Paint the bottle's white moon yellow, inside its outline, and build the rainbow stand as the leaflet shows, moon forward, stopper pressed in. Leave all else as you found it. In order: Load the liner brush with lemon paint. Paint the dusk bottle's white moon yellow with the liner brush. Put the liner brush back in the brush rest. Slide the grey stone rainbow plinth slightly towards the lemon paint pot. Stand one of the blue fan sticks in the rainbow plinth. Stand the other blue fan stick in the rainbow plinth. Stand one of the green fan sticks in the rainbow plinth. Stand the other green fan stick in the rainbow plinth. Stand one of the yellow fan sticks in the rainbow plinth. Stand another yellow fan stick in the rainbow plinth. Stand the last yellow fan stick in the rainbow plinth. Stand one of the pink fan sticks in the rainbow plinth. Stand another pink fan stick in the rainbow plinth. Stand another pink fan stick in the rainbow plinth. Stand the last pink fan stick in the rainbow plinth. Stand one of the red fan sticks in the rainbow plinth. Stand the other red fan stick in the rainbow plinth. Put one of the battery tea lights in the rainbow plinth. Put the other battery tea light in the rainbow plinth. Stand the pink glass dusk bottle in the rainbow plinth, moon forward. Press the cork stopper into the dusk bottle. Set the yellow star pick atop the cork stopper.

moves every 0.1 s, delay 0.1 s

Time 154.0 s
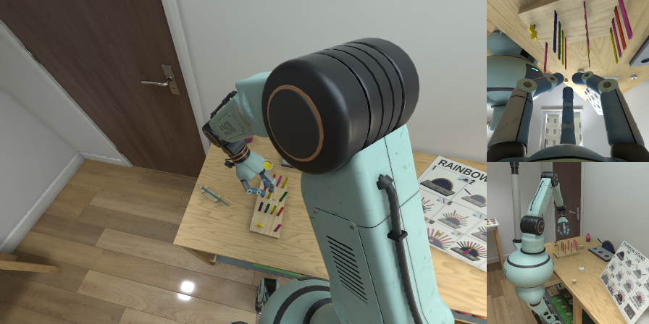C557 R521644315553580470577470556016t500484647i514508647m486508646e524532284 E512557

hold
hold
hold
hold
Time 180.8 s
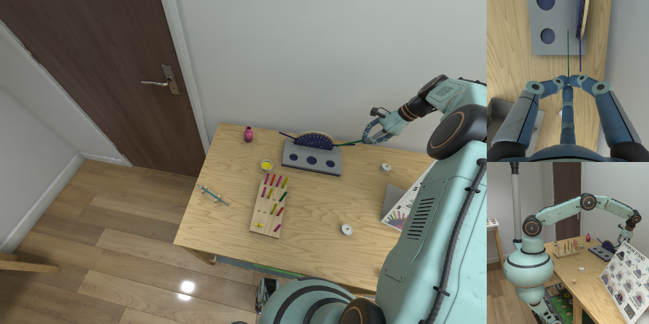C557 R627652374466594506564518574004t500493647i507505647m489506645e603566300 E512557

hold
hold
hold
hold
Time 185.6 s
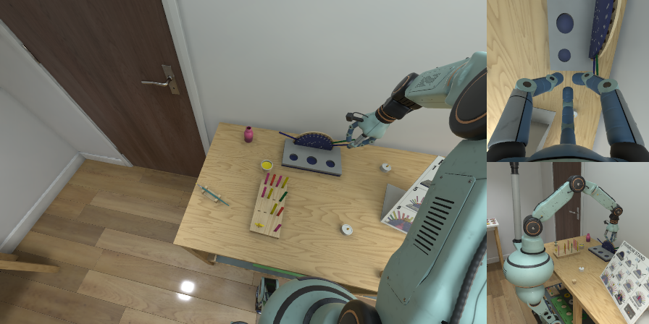C557 R603644362486599509564502577017t500483647i514508647m486508646e583535290 E512557

R450494464497497483500
R450498464497497483500
R451502465497497484500
R451505466497497484500
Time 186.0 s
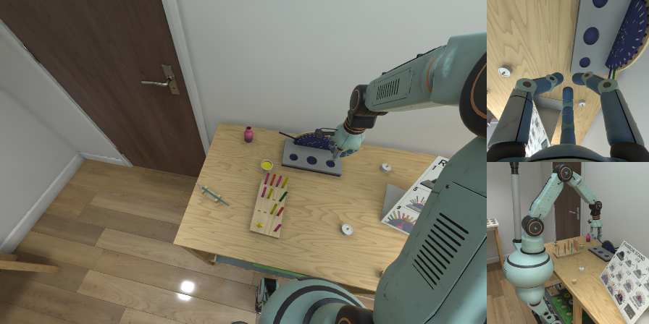C557 R583641346512599506559488580017t500483647i514508647m486508646e565521279 E512557

R451508465497497483500
R452510466497497484500
R452512467497497484500
R453513467497498484500
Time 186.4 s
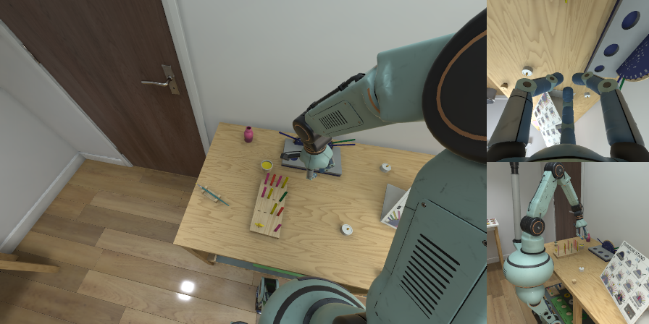C557 R562644331536593504550478584017t500483647i514508647m486508646e550518275 E512557

R455514468497498485500
R459514472497499487500
R470511479497499491500
R480508485498500494500
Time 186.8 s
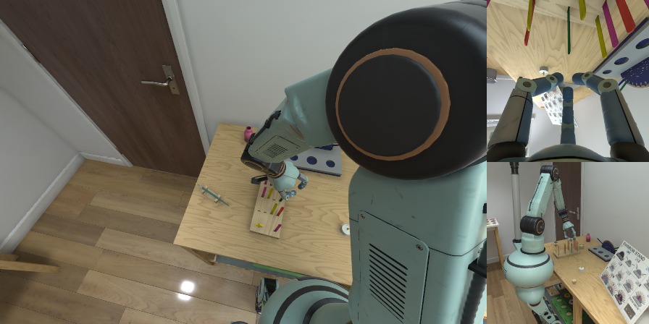C557 R544649317556583502541470586017t500483647i514508647m486508646e533523277 E512557

R491504493
hold
hold
hold
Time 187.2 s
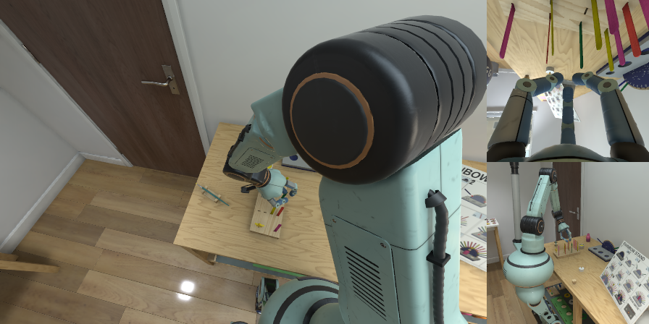C557 R539651313561579501539469587017t500483647i514508647m486508646e527526278 E512557

hold
hold
hold
hold
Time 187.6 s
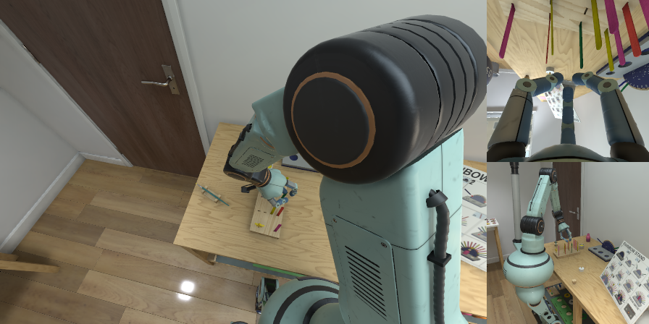C557 R539651313560580501539469587017t500483647i514508647m486508646e527526278 E512557

hold
hold
R502503504500505501500
R504506509500510502500
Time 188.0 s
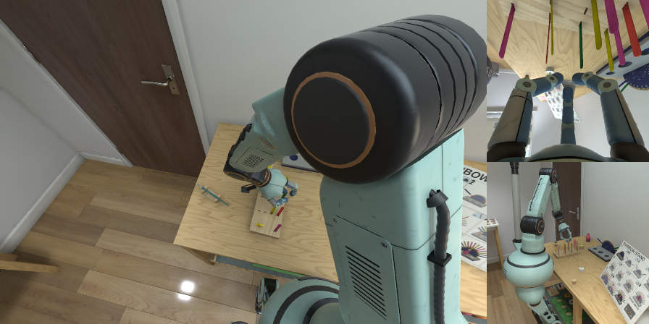C557 R539651313560580501539469587017t500483647i514508647m486508646e527526278 E512557

R506508512500513503500
R506508512500514503500
R505509510500512502500
R503511506500508501500
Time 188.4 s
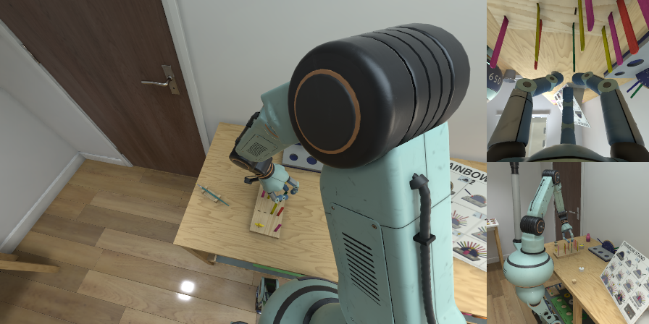C557 R541654317556582490555471578017t500483647i514508647m486508646e530529284 E512557

R501512503500504501500
R499512501
R499507501
hold
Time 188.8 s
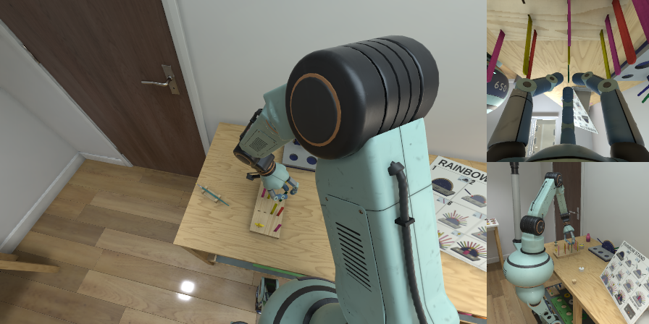C557 R542659319555583486562472574017t500483647i514508647m486508646e530533288 E512557

R500500500
Rt500506499i496497500m504498500
hold
Rt500506500i496497500m504498500
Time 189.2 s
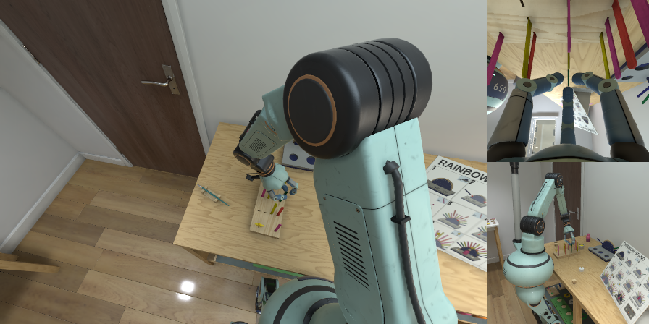C557 R541660319555583486561472574015t500485647i513508647m487508646e530533289 E512557

Rt500504500i495497500m504497500
Rt500504500i495498500m504497500
Rt500505500i495497500m504497500
Rt500500499i499500499m505497500
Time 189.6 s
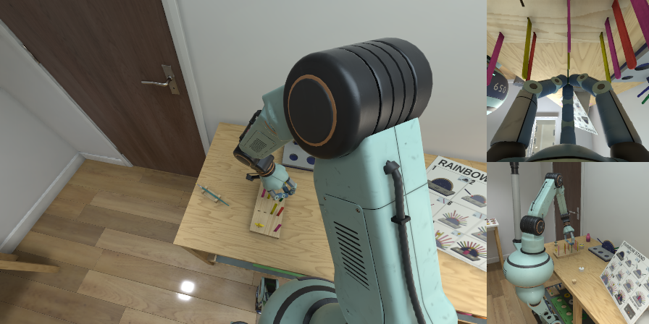C557 R541660319554583486561472574003t500491647i508505647m492505647e530533289 E512557

Rt500502498i496497497m503498498
hold
Rt500503499m501500498
hold
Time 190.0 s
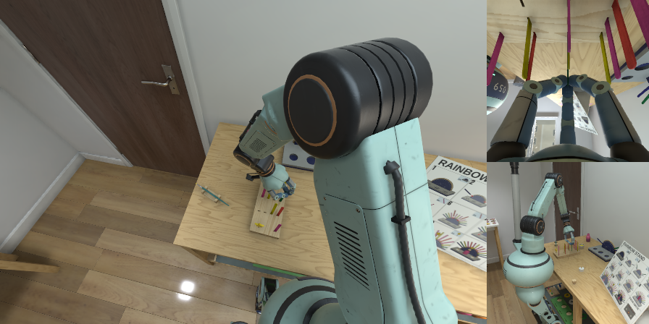C557 R541660319554583486561472574000t500491646i507505647m494503647e530533289 E512557

hold
hold
R501492500
R502483500
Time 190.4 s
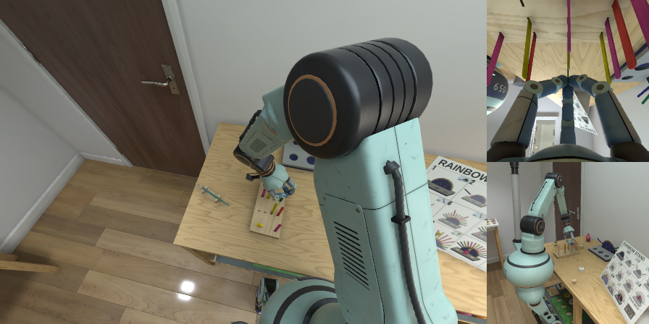C557 R541660319554583486561472574001t500492647i507505647m493504646e530533289 E512557

R502481499i498497499m502499499
R502484499
R501490500
hold
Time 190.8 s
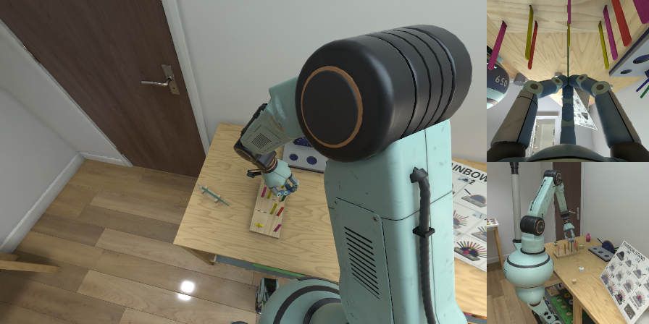C557 R542653319554583486561472574001t500492647i507505647m493504646e532529285 E512557

hold
hold
hold
hold
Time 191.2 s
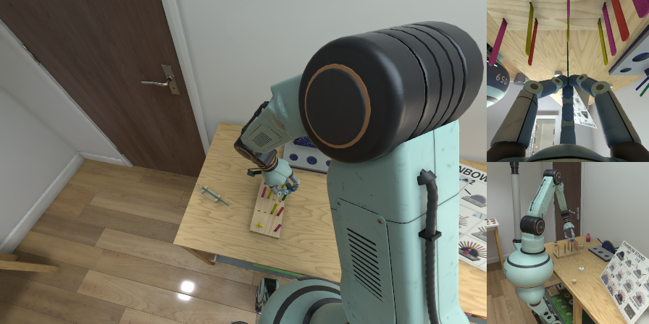C557 R542652319554583486561472574001t500492647i507505647m493504646e532528284 E512557

hold
hold
hold
hold
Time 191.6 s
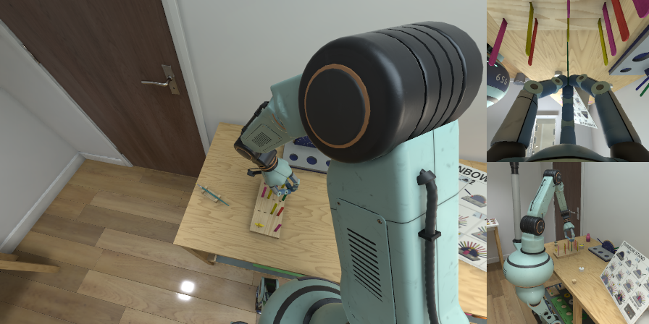C557 R542652319554583486561472574001t500492647i507505647m493504646e532528284 E512557

hold
R499492505496493501500
R498483511491485503500
R497478516488479505500
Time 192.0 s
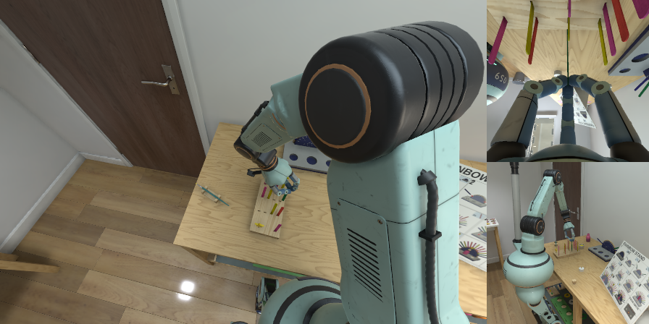C557 R542651320555583486558474577001t500492647i507505647m493504646e532528284 E512557

R497476519485475506500
R496477522485473506500
R496478524485472506500
R496482524485472505500
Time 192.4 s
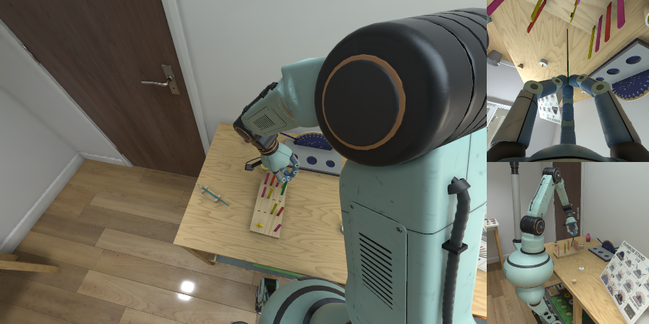C557 R540641328552585488528496596001t500492647i507505647m493504646e535525281 E512557

R497485525485472505500
R497488526485472505500
R497490527485472505500
R496492528485471505500
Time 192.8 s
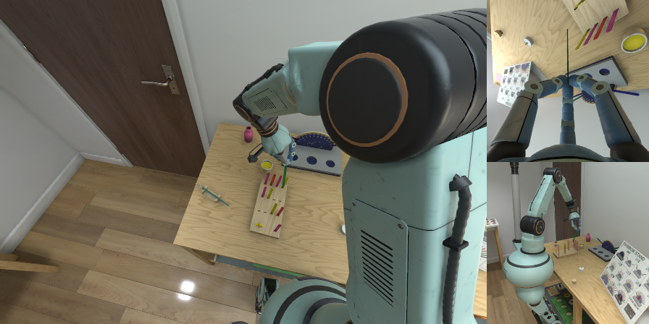C557 R539634339549586490487519597001t500492647i507505647m493504646e536526283 E512557

R496495528486472504500
R497497529487471504500
R498500529487471505500
R498502529487472505500
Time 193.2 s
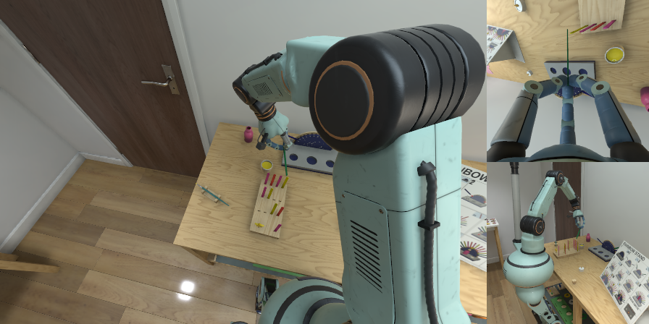C557 R537632351547588492447536577001t500492647i507505647m493504646e536530288 E512557

R498505530487471504500i497496498m501499500
R498507529488471504500
R498509529488471504500m502499499
R499511529488471504500
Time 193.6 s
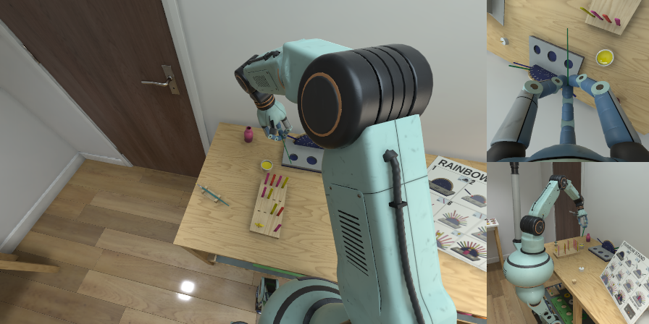C557 R536633362544589493421543545001t500492647i507504647m493504647e535538295 E512557

R499513529488470503500
R500515528488470503500
R500517529488470503500
R501518528489470503500
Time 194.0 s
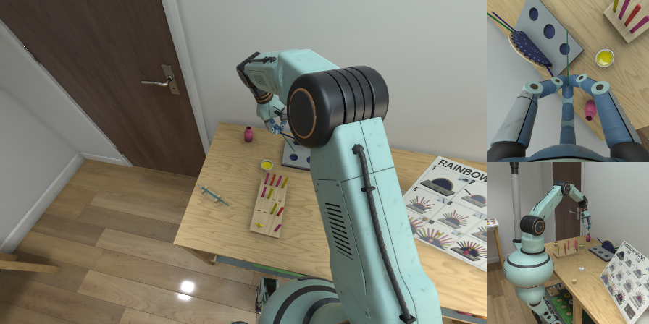C557 R535639376541591495409541492000t500492647i507504647m493504646e534549303 E512557

R501521528489469504500
R502523527490470503500
R503523525490471503500
R502519520492476502500
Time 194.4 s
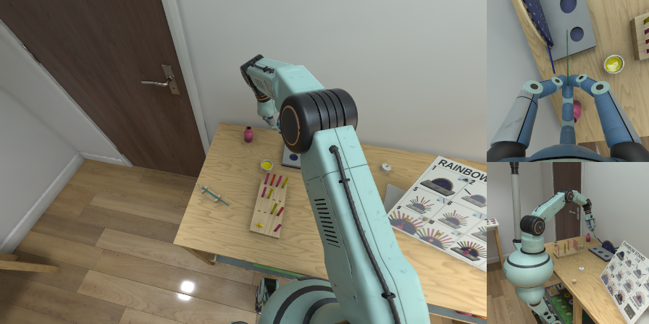C557 R536648388539592497421531448000t500492647i507504647m493504646e534564310 E512557

R502514514495482501500
R501508507498490501500
hold
hold
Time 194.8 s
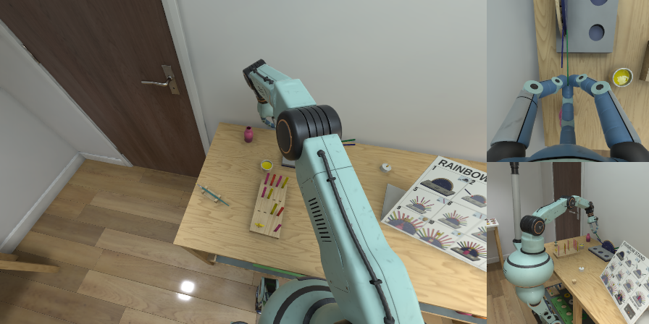C557 R536654395537593499438524426000t500492647i507504647m493504646e535574314 E512557

hold
R500500501
hold
hold
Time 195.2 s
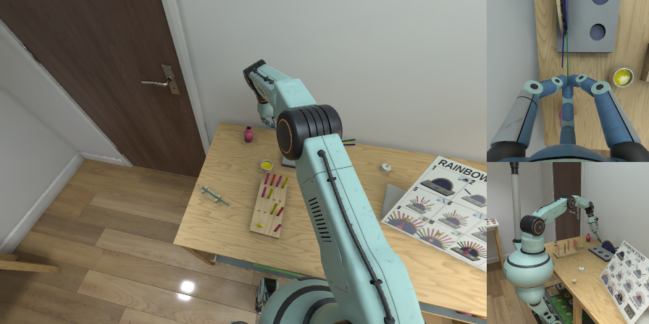C557 R536654395537593499438524425000t500492647i507504647m493504646e535574314 E512557

R504504501499500498500
R508507502498501497500
R509507503
R508505503i497497498m500499499
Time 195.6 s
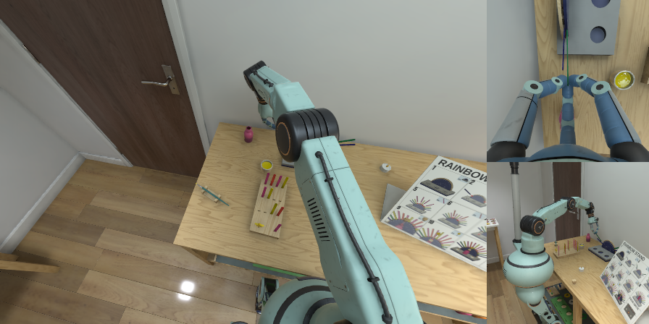C557 R537655395538592498438524425000t500492647i507504647m493504646e535578315 E512557

R506503503500500499500
R504502503
R502502503m503499499
R502501502
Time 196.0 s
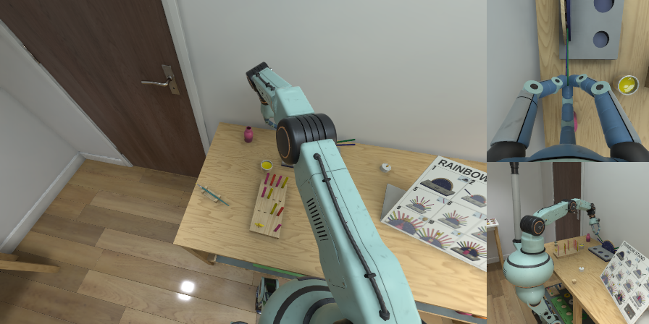C557 R541657397540592497438524426001t500491647i507504647m492504646e536582316 E512557

R502501500
R503501500m501500499
R503502500
R504503500
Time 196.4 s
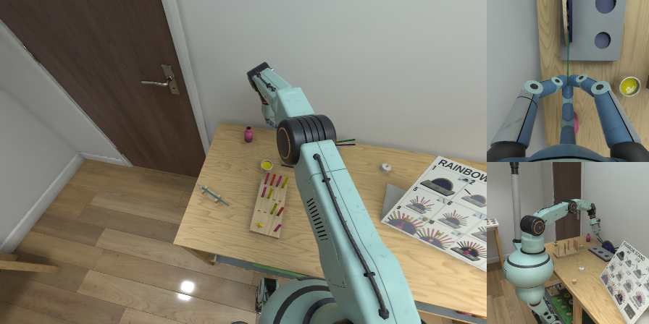C557 R542658397540592497438525426000t500491647i507504647m493504646e536583316 E512557

R506503500
R508504500m502499499
R509505500
R508505499
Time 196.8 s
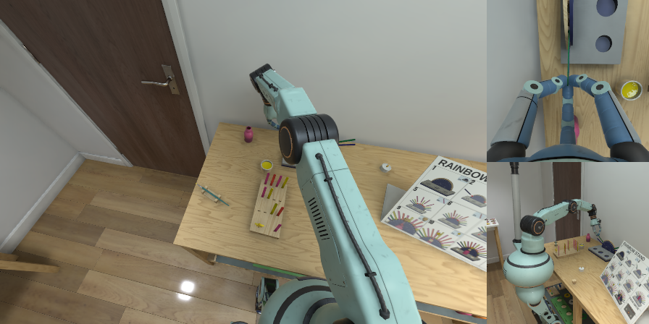C557 R544659397540592497438524426001t500491647i507504647m493504646e538582316 E512557

R505503499
hold
hold
hold
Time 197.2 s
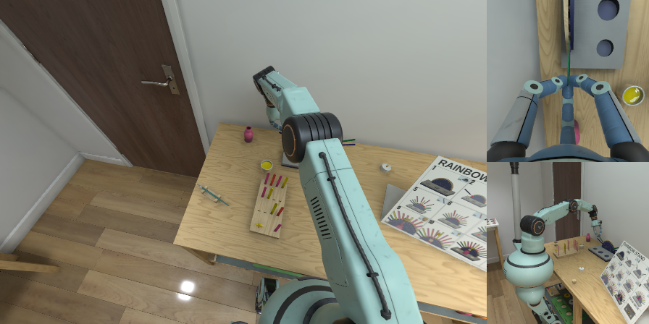C557 R547661397540592497438524426001t500491647i507504647m493504646e539581316 E512557

hold
hold
hold
Rt500502499i499498499m501499500
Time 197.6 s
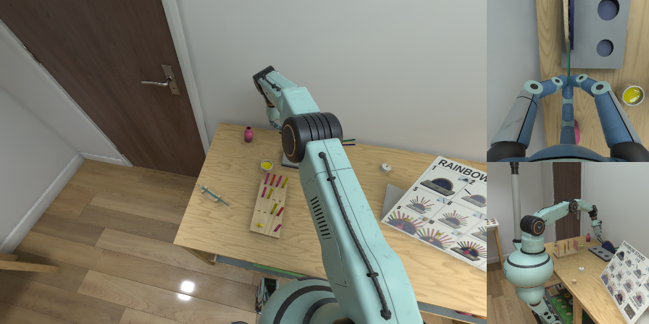C557 R547661397540592497438524426001t500491647i507504647m493504646e539581316 E512557

Rt500501500i500499500m501500500
Rt500498500i502501500m498501500
Rt500496500i503502500m496502500
Rt500492500i507504500m494503500
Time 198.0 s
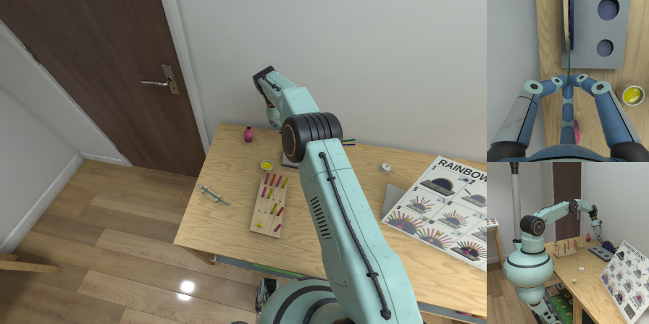C557 R546661397540592497438524426002t500491647i508505647m493504646e539581316 E512557

Rt500494500i506503500
Ri504502500m497502501
hold
R497497500
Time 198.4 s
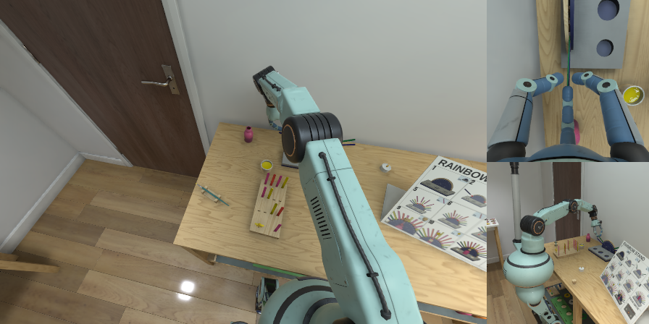C557 R546661397540592497438524426016t500484647i514508647m487507646e539581316 E512557

R490489499501502500500m499501500
R486483494503506499500
R488484483506514498500i499500500
R492487473510521498500
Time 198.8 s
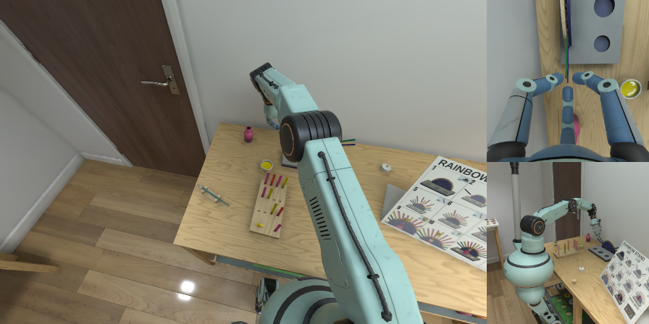C557 R544657396540592497436525427017t500484647i514508647m486508647e537578315 E512557

R494488467512525497500
R493488465513527497500
R493489463513529497500
R493490464513528497500
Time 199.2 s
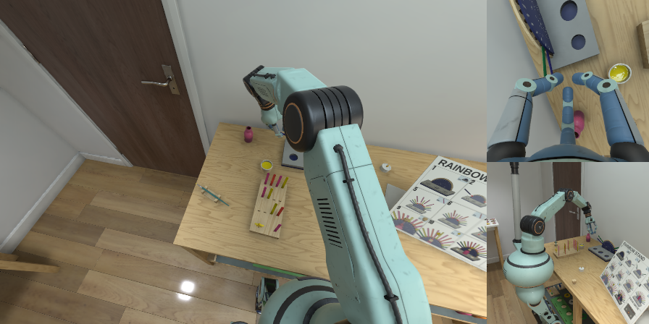C557 R540652385543590498419538456017t500484647i514508647m486508647e535558308 E512557

R494490464514528497500
R494491465514528498500
R494492465514528498500
R494494464514528497500
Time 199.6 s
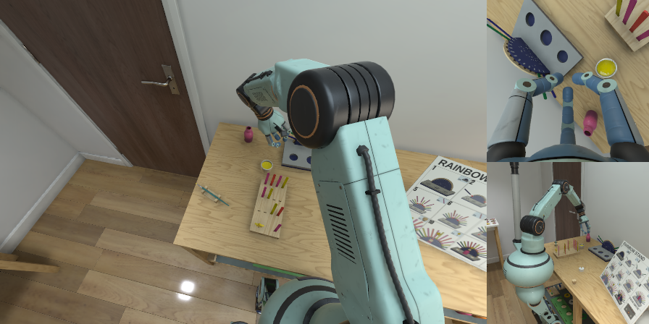C557 R538647369546589499411546501017t500484647i514508647m486508647e534544299 E512557

R494495464515528497500
R495496465515528497500
R495496465515528497500
R494498465516528497500
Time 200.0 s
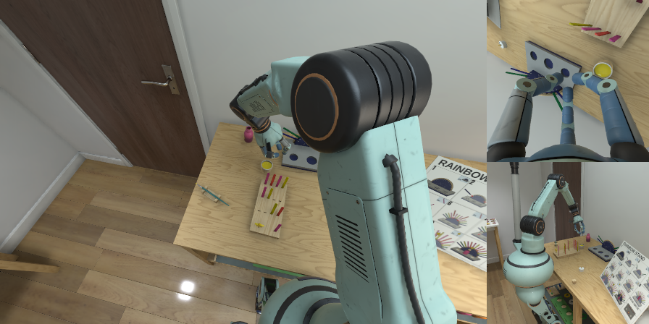C557 R535644352550587499426543552017t500484647i514508647m486508647e532534291 E512557

R495499465516527498500
R495500465516527498500
R495501465516527498500
R495503464517527497500
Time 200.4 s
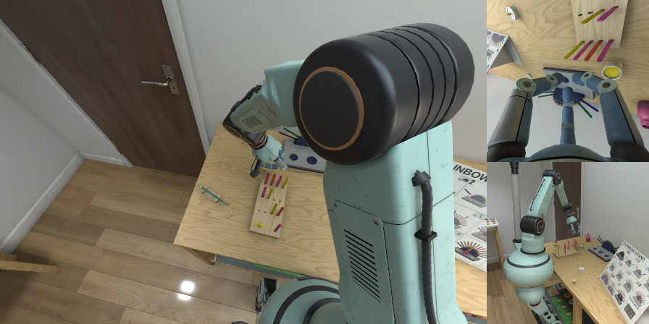C557 R533644336553585500456528585017t500484647i514508647m486508647e531528283 E512557

R496504464517526497500
R496506464517526498500
R496507464518527498500
R496509464517526498500
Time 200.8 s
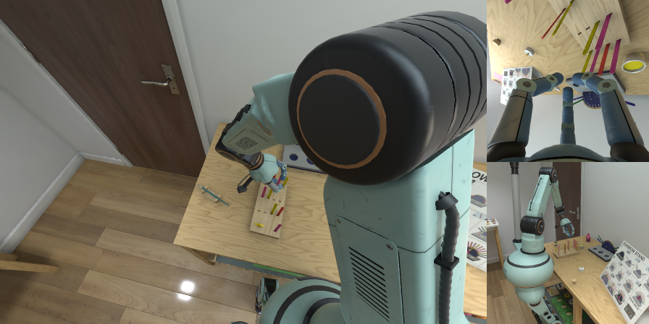C557 R532645320556583501493504600017t500484647i514508647m486508647e528524277 E512557

R495511463518526498500
R496511466517523498500
R497509473513518499500
R498506482508513499500
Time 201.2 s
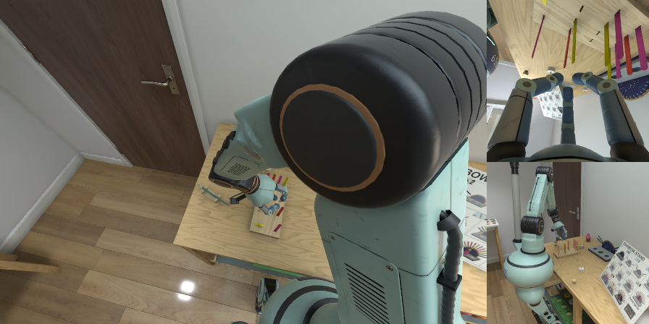C557 R530650305560580501528478593017t500484647i514508647m486508647e524524273 E512557

R499503492504506500500
R500501498501502500500
hold
hold
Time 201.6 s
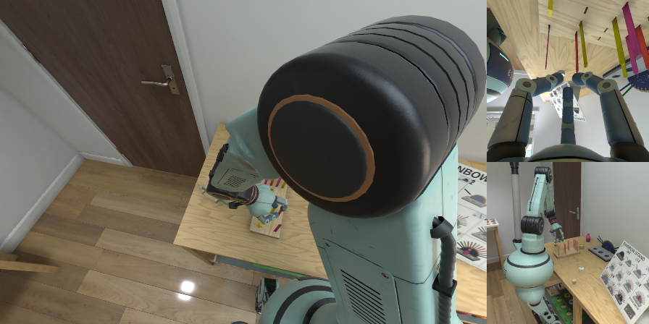C557 R530651300560580501539470587017t500484647i514508647m486508647e522524272 E512557

hold
hold
hold
hold
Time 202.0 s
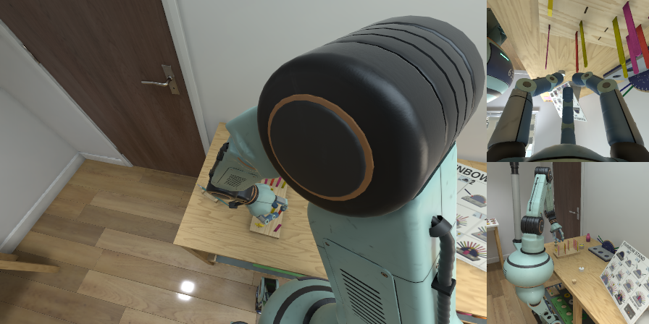C557 R530651300560580500539470587017t500484647i514508647m486508647e522524272 E512557

hold
R501503506499505501500
R503506512497510501500
R504508516496513501500
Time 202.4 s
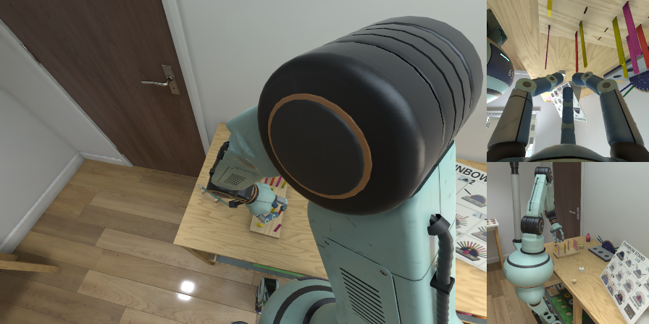C557 R530652301560580498542471586017t500484647i514508647m486508647e522524274 E512557

R504509517497514501500
R503510513498512500500
R502511509498508500500
R501512504499504500500
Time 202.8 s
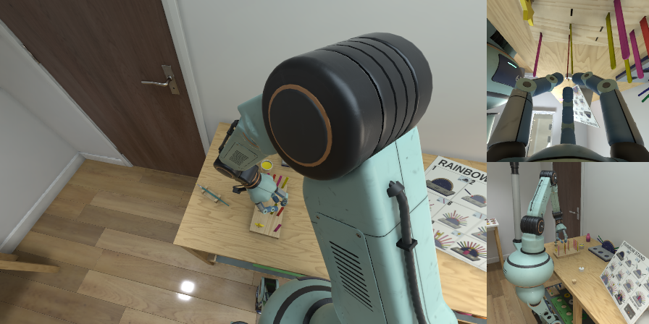C557 R531655307557580483558475578017t500484647i514508647m486508647e523530282 E512557

R500512501
R499508500
hold
R500500500
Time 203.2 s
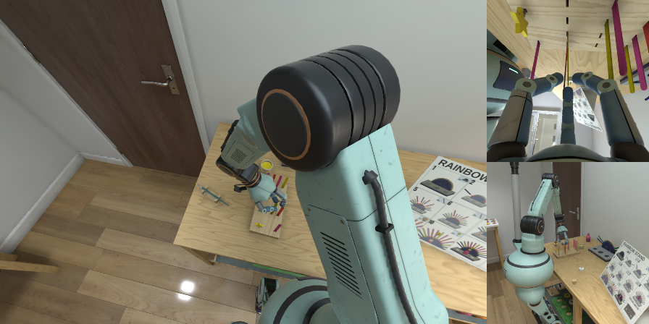C557 R531660308557580480561476576017t500484647i514508647m486508647e522534286 E512557

Rt500506500i495497500m505497500
hold
Rt500506500i495496500m505497500
Rt500506499i494496499m505497499
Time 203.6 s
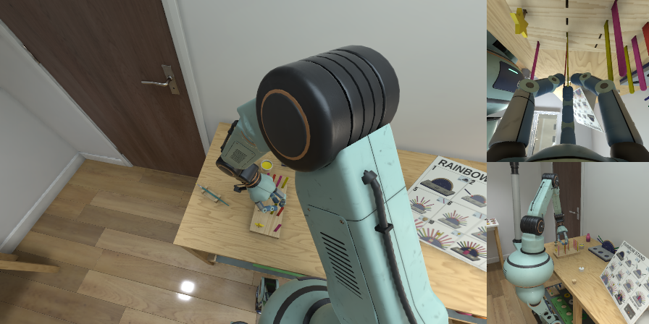C557 R531660308557580480560476576012t500487647i512507647m488507647e522534286 E512557

Rt500506500i494497500m505497500
Rt500501500i498499499m505497500
Rt500502498i496497497m503498498
hold
